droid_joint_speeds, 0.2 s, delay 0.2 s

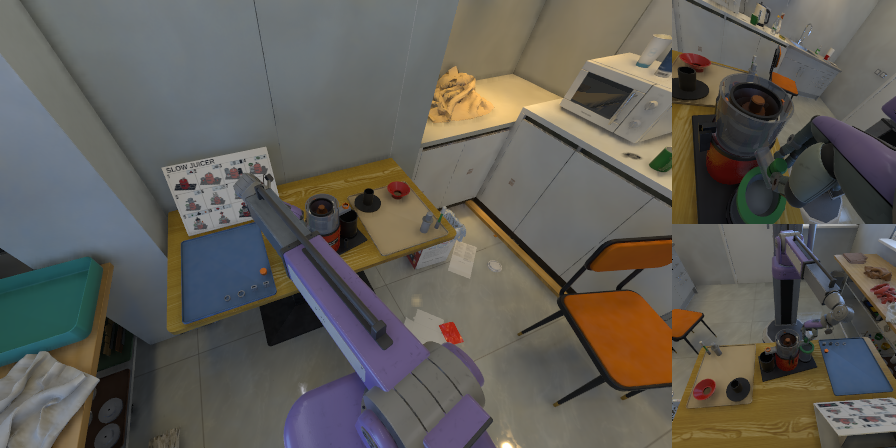R joints -15 84 210 -31 -109 142, 684 52 928, 13 -13 -98, -61 -79 3, 13, tips 14 32 121, 24 61 123, 5 60 121, -8 29 64, -17 31 56. Torso joints 694. Base. Head -20 49. Camera 30 145 1672, 62 -23 -75, -35 -94 0

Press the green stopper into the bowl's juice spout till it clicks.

[0.01, -0.01, 0.002, 0.00, 0.02, 0.00, 1.00, 0.007, 0.031, -0.017, -0.001, -0.020, -0.008, 0.000, -0.015, -0.005, 0.000, 0.000, 0.000, 0.000, 0.000, 0.000, 0.000, 0.000, 0.000, 0.00, 0.00, 0.00]
